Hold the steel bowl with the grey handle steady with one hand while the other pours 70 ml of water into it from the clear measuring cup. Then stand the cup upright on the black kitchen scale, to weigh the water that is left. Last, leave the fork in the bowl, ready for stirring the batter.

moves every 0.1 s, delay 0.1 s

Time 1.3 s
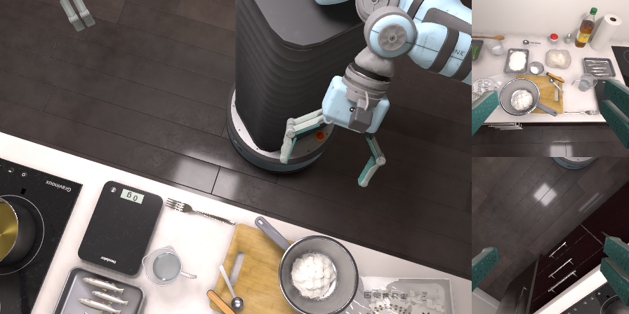C576 R406727397500600500547500412120e456688424 L536670286471567431405491531120e611639311

hold
R500503500 L500503500e500503500
R500509500e500510500 L500509500e500510500
R500517500e500517500 L500517500e500517501
R500519500e500520500 L500519500e501519502
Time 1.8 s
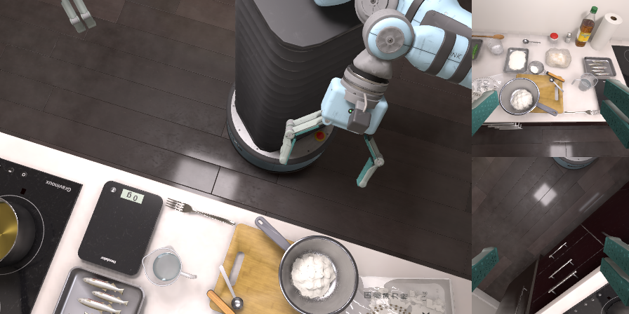C576 R406729397500600500547500412120e456690424 L536673286471567432405491531120e610641310

R500516500e500517500 L500516500e501516502
L501507500e501508502
hold
hold
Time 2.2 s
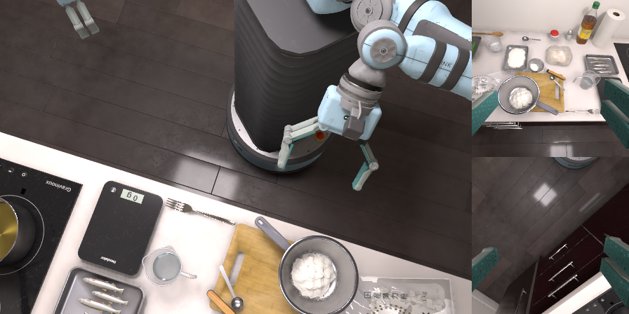C576 R406735397500600500547500412120e456696424 L536678285471567431405491531120e611647311

hold
hold
R500501500 L497505496501498501460
L494511492501496502460
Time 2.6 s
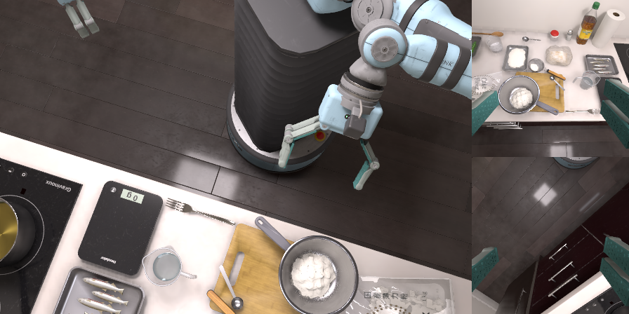C576 R406734397500600500547500412120e456696424 L536678285471567431405491531120e611647311

L490519486502493504460
L488527481503490506460
L487536477504487508460
L488542475504484509471
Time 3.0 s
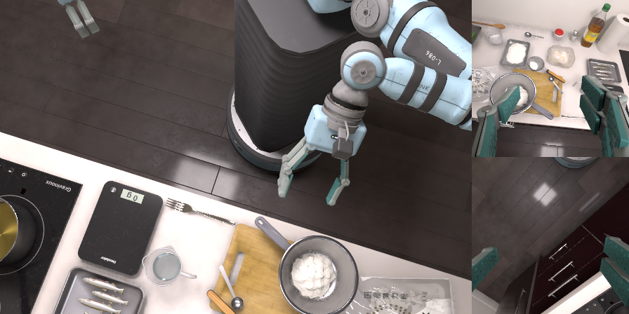C576 R406735397500600500547500412120e456696424 L532687279475568431403483519066e605653304

L493546477503483509500
L498549480503483509500
L503551483502483508500
Re501500500 L509552485502482507500e495525496
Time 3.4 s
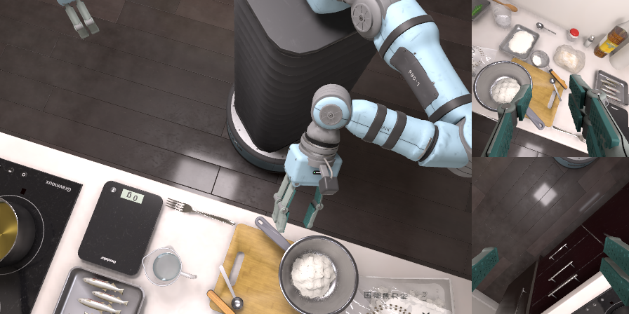C576 R406735397500600500547500412120e456696424 L529707269483569430405471495048e598669296

L514553490501482507500e499505499
L519550493500483506500e499500499
L525549495500483506500e497504499
L530546496499483505500e502512501
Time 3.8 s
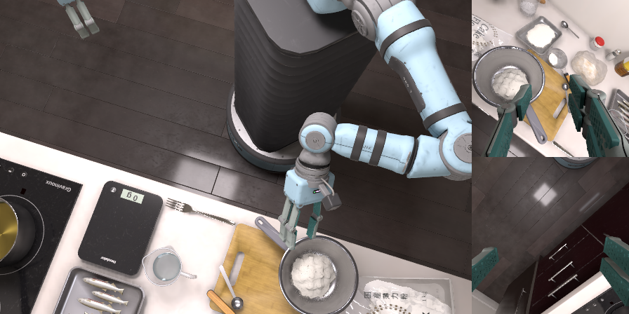C576 R406735397500600500547500412120e456696424 L536729264495568427412462471048e596676295

L535544498498483504500e507521504
L538543500497484504500e515533509
L542540503496484504500e518533512
L544535506496485503500e520530516
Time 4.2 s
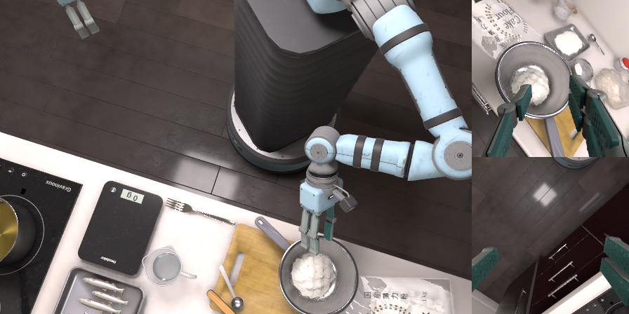C576 R406735397500600500547500412120e456696424 L550747263507565424424455454048e600685297

L542530507496486502500e520526517
L537524507496489501500
L528516506497492500500
L518510504498495500500
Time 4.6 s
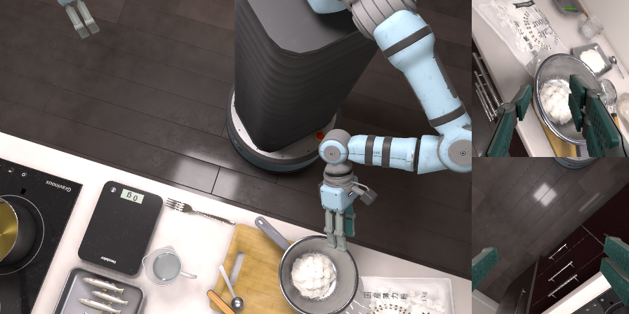C576 R406735397500600500547500412120e456696424 L566759266519561423434449445048e608696303

L509505502499497500500
hold
hold
hold
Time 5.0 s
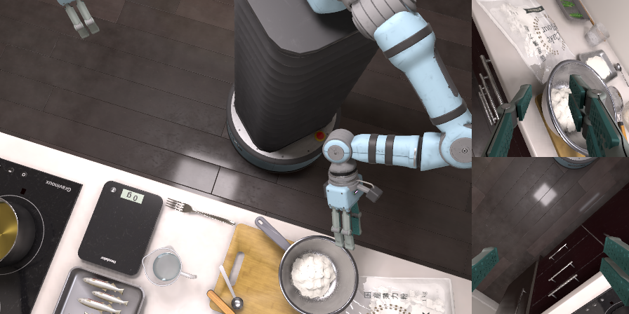C576 R406735397500600500547500412120e456696424 L569761266521559422436448443048e610698306

L500503498
L499507495
L498511491
L497515488
L496519487500500500500
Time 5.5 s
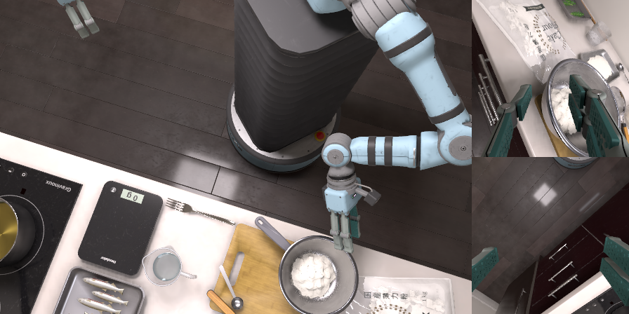C576 R406735397500600500547500412120e456696424 L569763264522560423436449442048e611704309

L496520487
L496518489
L497515491
L497511494
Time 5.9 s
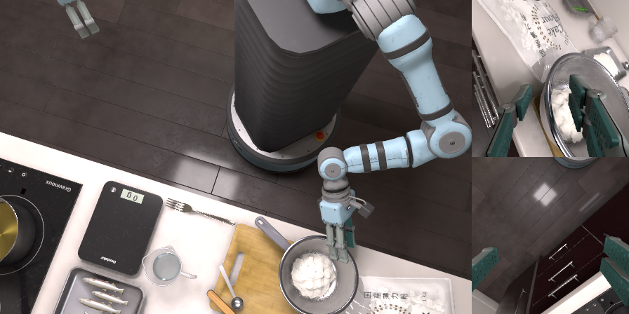C576 R406735397500600500547500412120e456696424 L568771259523560423436449442048e610716316

L498506496
L499502498
hold
hold
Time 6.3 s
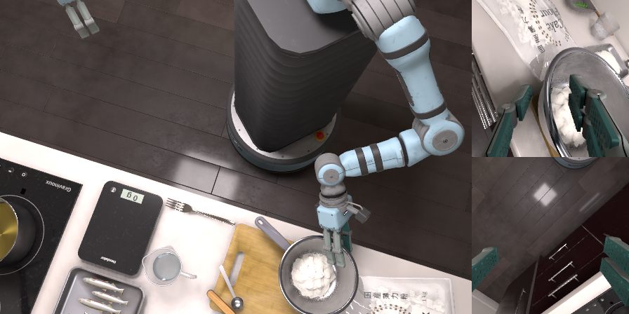C576 R406735397500600500547500412120e456696424 L567774257522560423436449442048e608720318

L500500500500500500460
L500500500500500500460
L500500500500500500460
L500500500500500500464
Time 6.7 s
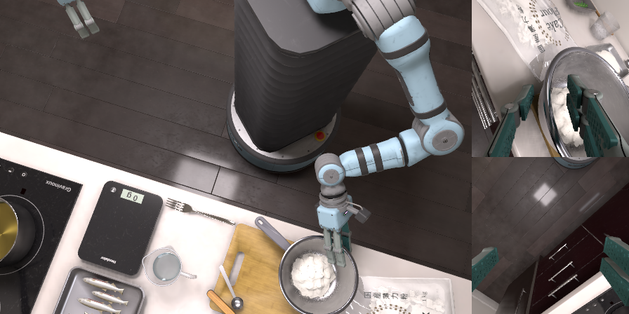C576 R406735397500600500547500412120e456696424 L567775256522560423436449442036e608720318

hold
hold
L500499500
hold
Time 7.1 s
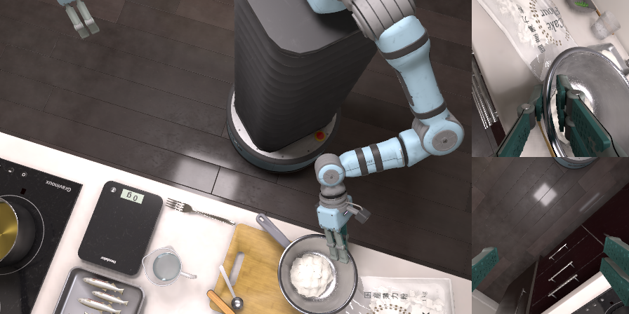C576 R406735397500600500547500412120e456696424 L567775256522560423436449442015e608720318

hold
hold
L500499501
L500498501
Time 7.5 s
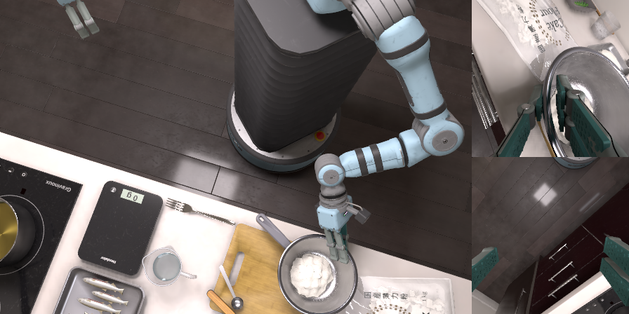C576 R406735397500600500547500412120e456696424 L567775256522560423436450442015e608720318

hold
hold
hold
hold
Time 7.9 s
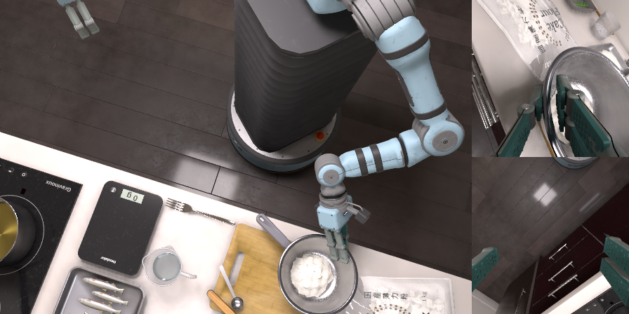C576 R406735397500600500547500412120e456696424 L567774256523560423436450442015e608720318

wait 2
R500500500500500500460
R500500498499502500460 L499496501
R500501496498504500460 L498493501
R501502492496508501460 L494488501500501501500
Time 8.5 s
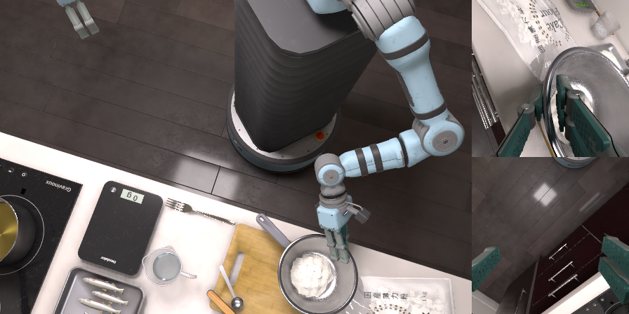C576 R406735397500600500546500411110e456696424 L567774257522560423436450442015e608720318

R501502487494511501466 L490483502499502501500
R501503483492514501500 L483476504499504501500
R501504480491516500500 L475473504499505501500
R502503480491516500500 L467472505499507501500
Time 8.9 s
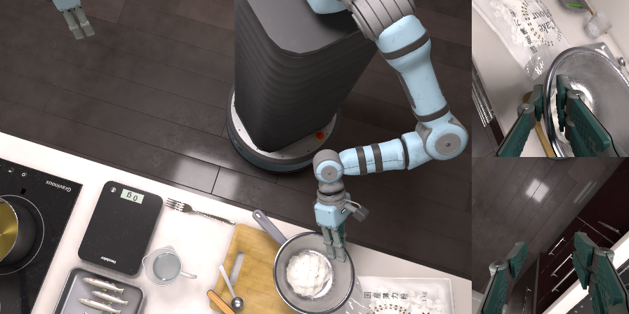C576 R406736391499600492532493406059e457698423 L563767257520560423434450444015e608716314

R502502480491516499500 L461472506499508501500
R502502479490516498500 L458470507499509501500
R503501479490516498500 L457471507499509502500
R503500480490516497500 L455474507499510502500
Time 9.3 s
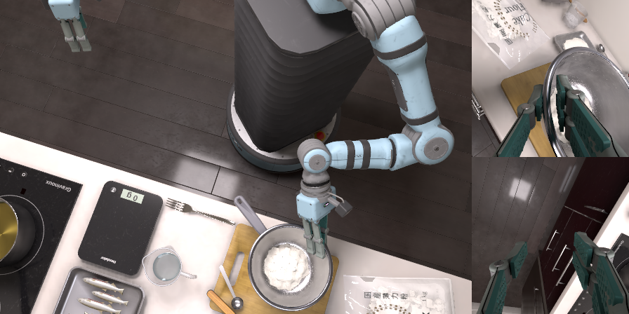C576 R407737382497598480509481402059e459700422 L548756260512561421428451451015e601721313

R504500480490516496500 L454477507498510502500
R504499480489516496500 L451482508498510502500
R504499481490516496500 L450488508499510502500
R505499481490515494500 L447494508499511502500
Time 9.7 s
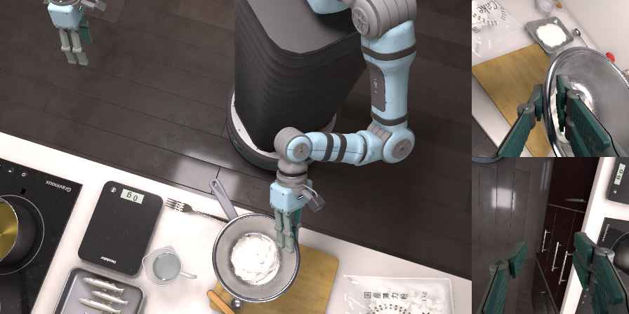C576 R409737374495595468485468407059e460703421 L529747262501561420422450461015e584733318

R505498481490515494500 L446497509499512502500
R505497482490515493500 L445499509499512502500
R506496482490515493500 L445499509499512503500
R506495483490514492500 L446499509500512503500
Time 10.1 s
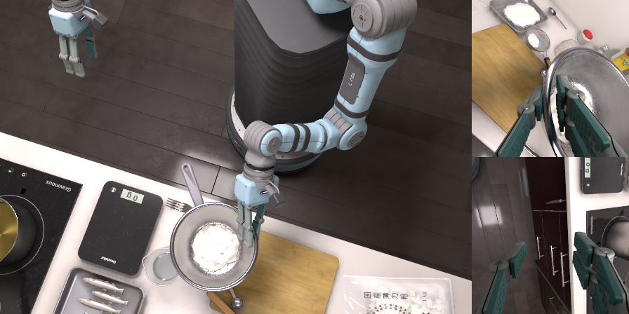C576 R411736366495590457462458418059e462705420 L507745265490560421417451473015e561741328

R506495484490513492500 L448499509500512502500
R507495483490513491500 L447500508500512502500
R507495484490513491500 L448502508500512503500
R507494484490513490500 L450506508500511503500
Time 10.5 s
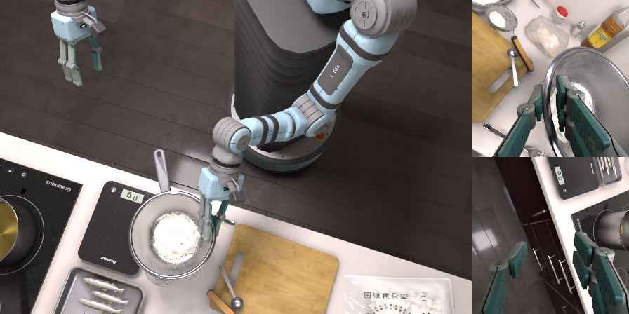C576 R413734358495584446441454434059e464708419 L484745268477560424414451486015e544741335

R507493485490513489500 L454511508500510503500
R507492485490512489500 L458517507500509502500
R507492486490512489500 L463522507501509502500
R508493486491511489500 L466525506501509502500
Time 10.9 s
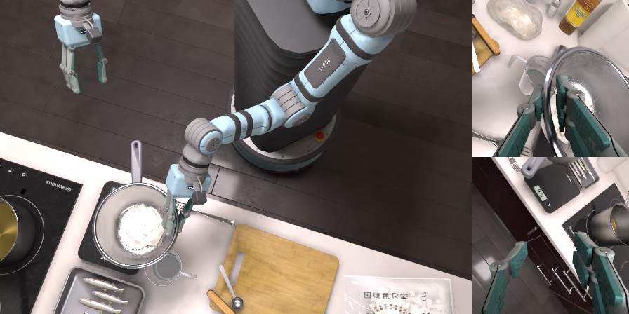C576 R416732351496576435423456453059e466710419 L464750270467560427413450498015e532737339

R508492486491511488500 L468527506501508502500
R507491487491511488500 L471527506501507502500
R507491488491511487500 L474527505501506502500
R507491489491510487500 L482525504501505502500
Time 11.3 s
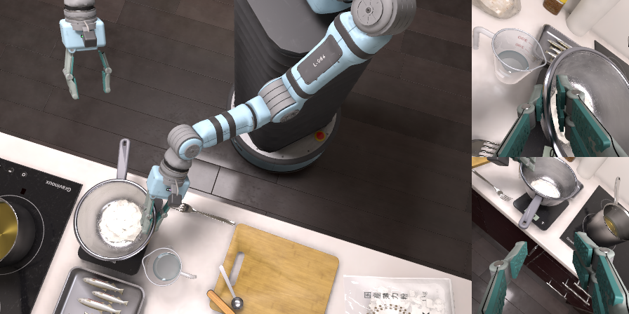C576 R419728345497568427410466473059e468712418 L450761272460560431414450507015e526732340

R508490489491509486500 L489523503
R508490489491509486500 L496519502502502502500
R508490489491509486500 L500515501
R508491491492508488500 L502510500
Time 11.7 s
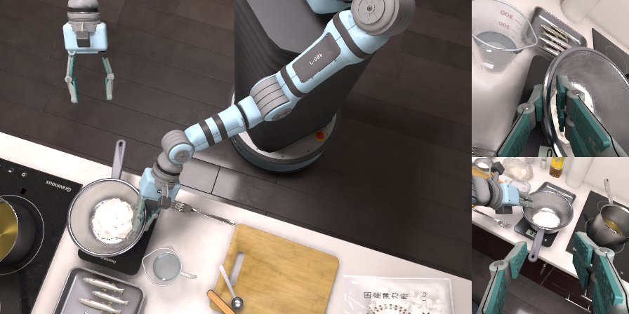C576 R422725340498559419402483490059e469714417 L443770273456560433414450511015e522729340

R506492493493507489500 L502506500500500501533
R504494495495504492500
R503496497497502495500 L501502501
R501498499498501498500
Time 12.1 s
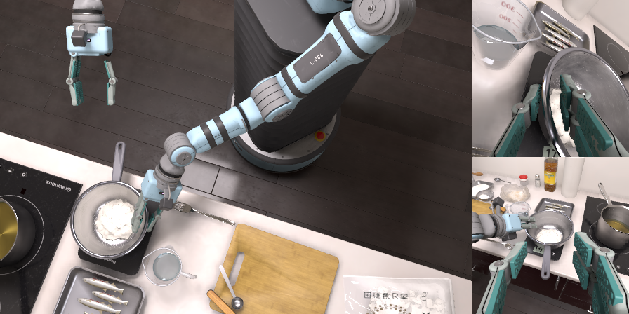C576 R424721337499551414400498500059e471716417 L444773273455559433415449512032e522729339

hold
hold
hold
hold
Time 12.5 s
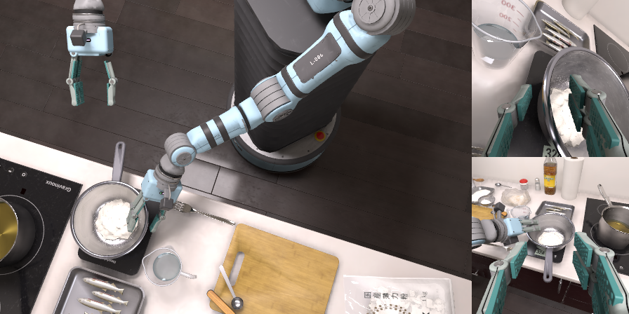C576 R424721337499550413400500501059e471716417 L444773273455560433415449511048e522729339

L502497501500499500500
L504494502
L507489503
L510485504
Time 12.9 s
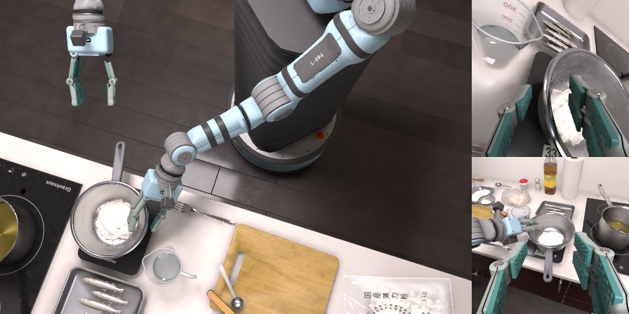C576 R424721337499550413400500501059e471716417 L444772274456560433415449511048e523730340

L514480505
L516476506499500501500
L516475504497499503500
L515478500494499504500
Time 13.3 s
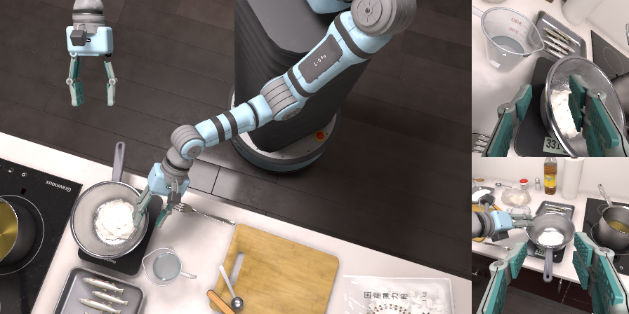C576 R424721337499550413400500501059e471716417 L450764276455559433415448511048e529735342

L513481495490499506500
L511483492487500508500
L509485490485501510500
L509486489483503509500
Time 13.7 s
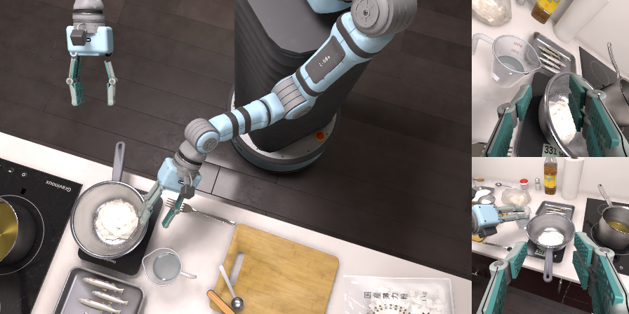C576 R424721337499550413400500501059e471716417 L455755275451547427420443518048e536740345

L509486489482505508500
L508486490482506507540
L508486490482508505540
L508487491482509503540
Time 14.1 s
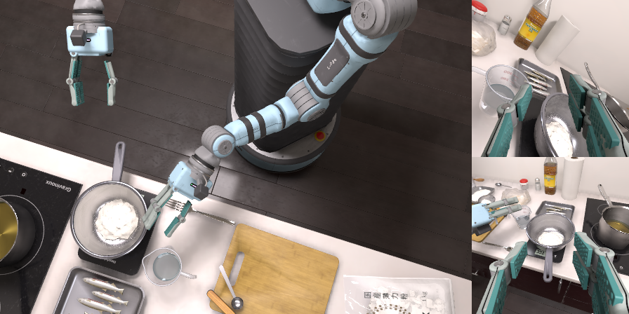C576 R424721337499550413400500501059e471716417 L459750270442522422429440536052e545744344

L507487491483510501537
L507488492484511499500
L507489492484512498500
L507490493485512497500
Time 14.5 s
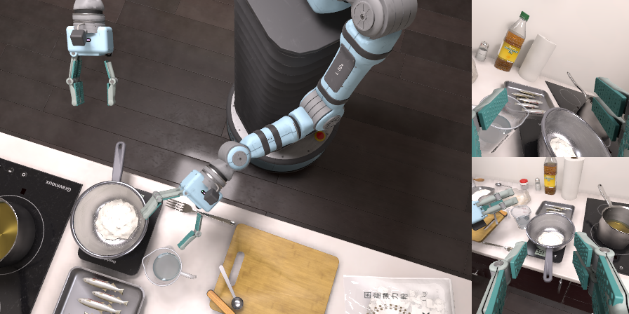C576 R424721337499550413400500501059e471716417 L462744267431503428436451560104e553745339

L506489493486513496500
L506490493487512495500
L504493495490510495500
L503494497493507497500
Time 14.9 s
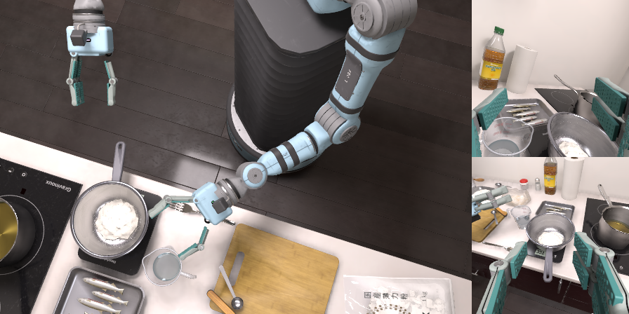C576 R424721337499550413400500501059e471716417 L464740264419494442447468579104e562742330

L502494498495505498500
L502496498496504497500
L502496498496504496500
L503495497494507494500
